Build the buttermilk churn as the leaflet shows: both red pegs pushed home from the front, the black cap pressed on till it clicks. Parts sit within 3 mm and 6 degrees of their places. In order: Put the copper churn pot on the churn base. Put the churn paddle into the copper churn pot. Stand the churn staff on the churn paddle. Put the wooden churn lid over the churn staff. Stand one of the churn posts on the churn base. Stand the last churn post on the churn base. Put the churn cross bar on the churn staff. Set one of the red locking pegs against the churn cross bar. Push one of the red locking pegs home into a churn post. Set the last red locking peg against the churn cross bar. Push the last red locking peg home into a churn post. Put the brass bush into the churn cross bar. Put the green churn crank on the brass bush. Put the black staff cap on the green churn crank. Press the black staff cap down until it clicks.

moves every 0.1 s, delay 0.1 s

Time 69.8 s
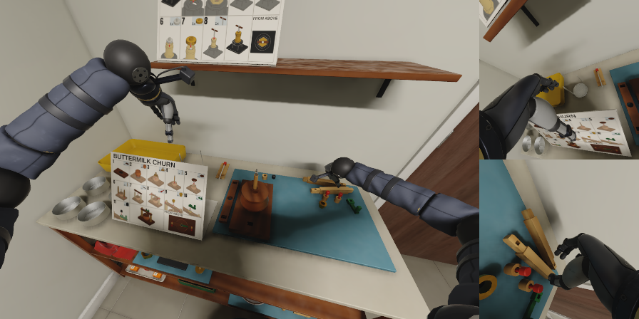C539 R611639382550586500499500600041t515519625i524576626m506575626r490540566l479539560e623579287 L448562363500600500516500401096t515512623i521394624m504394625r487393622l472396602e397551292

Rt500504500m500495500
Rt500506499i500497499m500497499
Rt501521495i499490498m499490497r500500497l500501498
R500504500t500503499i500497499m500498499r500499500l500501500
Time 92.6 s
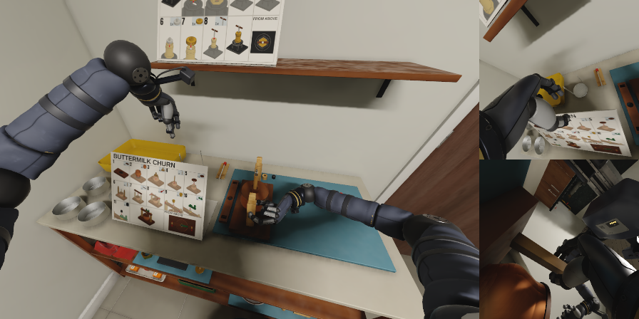C539 R513627334402499519481500402032t515523624i523570626m507570626r490540565l478540558e610593295 L448563363500600500516500401043t515482624i524424625m506424625r490459566l479461559e397551292

hold
R502500499l501500501 L501501501
R512500497l501499501 L507510505500496499500
R523500497501499499500 L515520509501492498500
R528500502504495496500 L525530514501489497500
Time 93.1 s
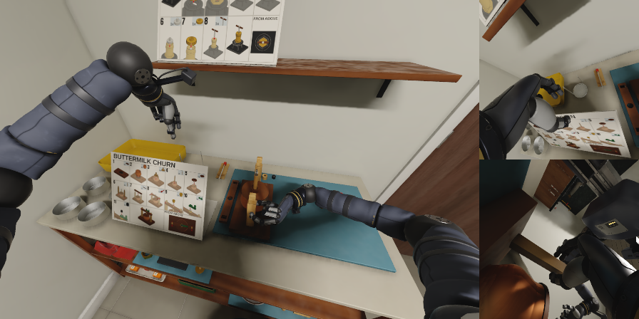C539 R515627334402499519481500402032t515523624i523570626m507570626r490540566l479539559e612592294 L449564365500600500518500402046t515484624i524423625m506423625r490460566l478461560e399552293

R527500507507491493500 L530537518501486496500
R525500511509489490500 L531541520501484496500
R523499513510489489500 L531541521501484496500
R522498513510489489500 L531540520501484496500
